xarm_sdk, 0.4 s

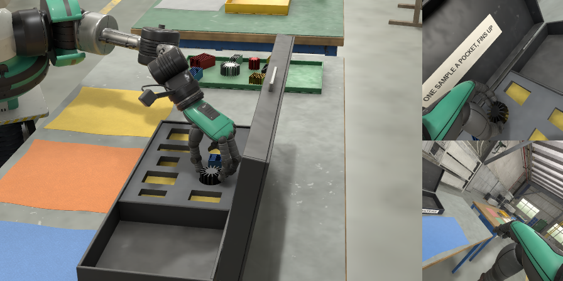R 498 -250 315, 43 0 -90, 90 0 43, 96, tips 15 -12 123, 21 106 124, 4 106 125, -13 107 122, -28 104 102. L 744 348 71, 1 0 -100, -80 -60 0, 40, tips 15 -18 124, 24 -73 126, 6 -72 125, -10 -43 56, -22 -42 51. Base. Camera 1809 -104 719, -82 35 -45, 39 92 -1
right.set_servo_cartesian([498.4, -249.8, 315.5, 154.7, -0.3, 89.9])
right.set_gripper_position(850)
right.move_thumb(14.9, -12.0, 123.1)
right.move_index(21.1, 105.7, 124.2)
right.move_middle(3.9, 106.3, 125.3)
right.move_ring(-12.5, 106.7, 121.6)
right.move_little(-28.2, 104.4, 102.2)
left.set_servo_cartesian([744.5, 347.5, 71.5, -179.9, -0.5, -53.0])
left.set_gripper_position(351)
left.move_thumb(15.1, -17.9, 124.5)
left.move_index(24.3, -73.0, 125.6)
left.move_middle(5.8, -72.1, 125.3)
left.move_ring(-9.9, -43.0, 55.9)
left.move_little(-22.0, -42.0, 50.6)
base.move(0.0, 0.0, 0.0)

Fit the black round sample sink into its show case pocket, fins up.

right.set_servo_cartesian([498.3, -249.6, 315.6, 154.7, -0.3, 89.9])
left.set_servo_cartesian([744.5, 347.6, 70.9, -179.9, -0.4, -53.0])
left.set_gripper_position(470)
left.move_thumb(15.0, -11.3, 124.5)
left.move_index(24.3, -80.9, 125.6)
left.move_middle(5.8, -81.1, 125.4)
left.move_ring(-9.9, -41.0, 58.9)
left.move_little(-22.0, -40.0, 54.6)
